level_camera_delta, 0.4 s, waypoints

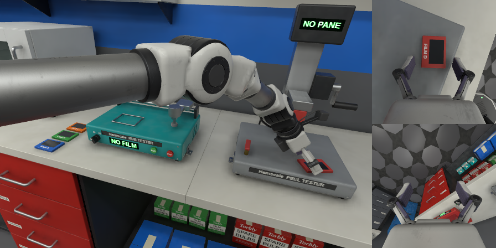R 485 183 -41, 0 100 0, -47 0 88, 96. L 385 378 522, 64 77 3, 5 0 -100, 84. Camera 461, 2 46 89, 100 -4 0

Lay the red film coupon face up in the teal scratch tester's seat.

R499499500500500500500 L503502501500500499500
